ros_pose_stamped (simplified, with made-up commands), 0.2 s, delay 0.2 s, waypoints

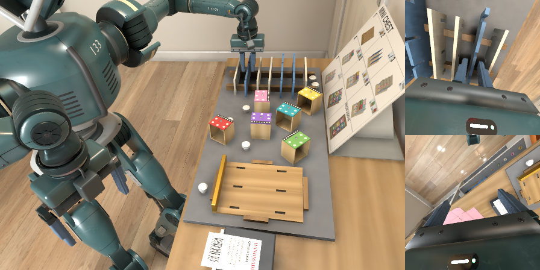R 373 -195 257, 0 0 -100, 0 100 0, 110. L 216 562 80, 0 0 -100, -91 -41 0, 24. Base. Camera 749 -303 706, -50 54 -68, 79 60 -11
right_pose: {position: {x: 0.3734, y: -0.1948, z: 0.2574}, orientation: {x: 0.000, y: -1.000, z: 0.000, w: 0.000}}
right_gripper: {position: 0.1100}
left_pose: {position: {x: 0.2163, y: 0.5616, z: 0.0801}, orientation: {x: -0.841, y: 0.541, z: -0.001, w: 0.001}}
left_gripper: {position: 0.0236}
base: {forward: 0.0000, left: 0.0000, turn_left: 0.000}

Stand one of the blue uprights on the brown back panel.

right_pose: {position: {x: 0.3735, y: -0.1948, z: 0.2574}, orientation: {x: 0.000, y: -1.000, z: 0.000, w: 0.000}}
left_pose: {position: {x: 0.2163, y: 0.5616, z: 0.0750}, orientation: {x: -0.842, y: 0.539, z: -0.005, w: 0.002}}
base: {forward: 0.0002, left: -0.0003, turn_left: 0.000}
